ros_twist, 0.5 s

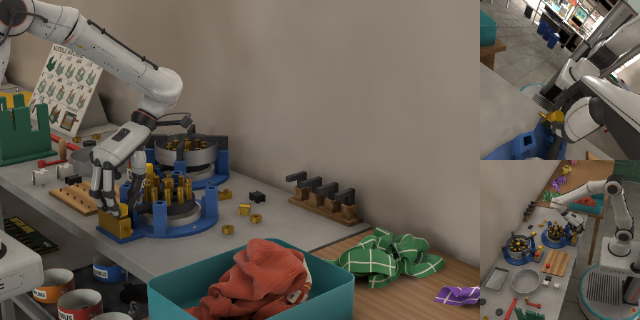R 404 -80 885, -5 1 -100, -100 1 5, 22, tips 21 44 176, 34 87 179, 9 87 178, -15 60 80, -31 60 72. Base. Camera -455 -1437 1513, 64 70 -31, 74 -68 -1

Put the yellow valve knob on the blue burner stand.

twist: {linear: {x: 0.001, y: 0.000, z: -0.011}, angular: {x: 0.00, y: 0.00, z: 0.00}}
gripper: {position: 0.005}
thumb: {thumb_x: 0.006, thumb_y: 0.058, thumb_z: -0.029}
index: {index_x: -0.005, index_y: -0.033, index_z: -0.016}
middle: {middle_x: -0.001, middle_y: -0.028, middle_z: -0.013}
ring: {ring_x: 0.001, ring_y: 0.000, ring_z: 0.003}
little: {little_x: 0.001, little_y: -0.002, little_z: 0.002}
cmd_vel: {linear: {x: 0.000, y: 0.000}, angular: {z: 0.000}}
